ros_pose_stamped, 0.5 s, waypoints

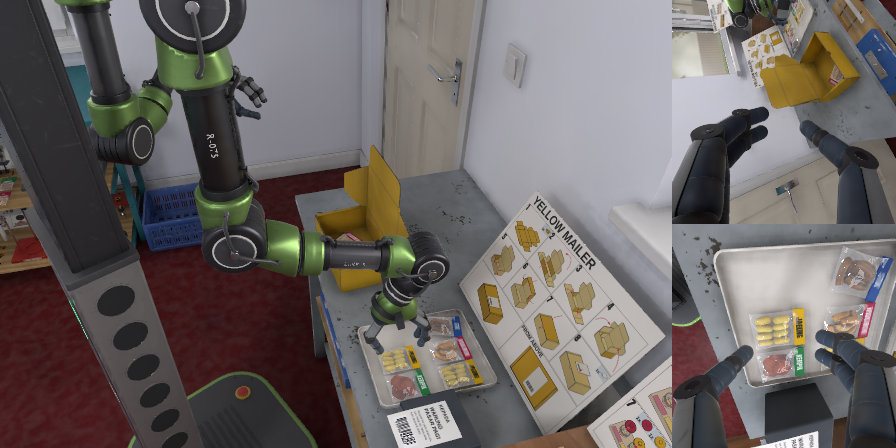R 325 -363 74, 14 -6 -99, 89 -43 15, 68, tips 0 -43 145, 12 42 146, -12 42 147. L 388 235 356, 36 -83 -42, -2 44 -90, 34, tips 0 26 145, 12 -25 147, -12 -25 147. Base. Camera -201 -859 977, 47 62 -63, 79 -62 -3
right_pose: {position: {x: 0.3248, y: -0.3628, z: 0.0737}, orientation: {x: 0.844, y: 0.532, z: 0.043, w: 0.060}}
right_gripper: {position: 0.0681}
right_thumb: {thumb_x: 0.0000, thumb_y: -0.0431, thumb_z: 0.1455}
right_index: {index_x: 0.0115, index_y: 0.0422, index_z: 0.1465}
right_middle: {middle_x: -0.0115, middle_y: 0.0420, middle_z: 0.1466}
left_pose: {position: {x: 0.3878, y: 0.2353, z: 0.3561}, orientation: {x: -0.106, y: 0.835, z: -0.519, w: 0.149}}
left_gripper: {position: 0.0341}
left_thumb: {thumb_x: 0.0000, thumb_y: 0.0262, thumb_z: 0.1454}
left_index: {index_x: 0.0115, index_y: -0.0249, index_z: 0.1469}
left_middle: {middle_x: -0.0115, middle_y: -0.0252, middle_z: 0.1469}
base: {forward: 0.0000, left: 0.0000, turn_left: 0.000}

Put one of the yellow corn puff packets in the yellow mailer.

right_pose: {position: {x: 0.3227, y: -0.3625, z: 0.0233}, orientation: {x: 0.845, y: 0.535, z: -0.004, w: -0.008}}
right_gripper: {position: 0.0685}
right_thumb: {thumb_x: 0.0000, thumb_y: -0.0433, thumb_z: 0.1455}
right_index: {index_x: 0.0115, index_y: 0.0424, index_z: 0.1464}
right_middle: {middle_x: -0.0115, middle_y: 0.0421, middle_z: 0.1464}
left_pose: {position: {x: 0.3875, y: 0.2352, z: 0.3561}, orientation: {x: -0.106, y: 0.835, z: -0.519, w: 0.149}}
left_gripper: {position: 0.0343}
left_thumb: {thumb_x: 0.0000, thumb_y: 0.0259, thumb_z: 0.1453}
left_index: {index_x: 0.0115, index_y: -0.0244, index_z: 0.1467}
left_middle: {middle_x: -0.0115, middle_y: -0.0245, middle_z: 0.1463}
base: {forward: 0.0000, left: -0.0001, turn_left: 0.000}
